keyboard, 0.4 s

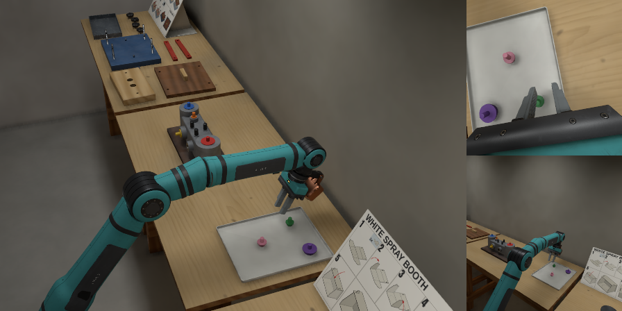R 160 1275 1474, -39 91 -14, -36 -1 93, 30. Camera 2167, 0 58 81, 100 0 0

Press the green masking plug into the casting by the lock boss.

> d15 f6 s7
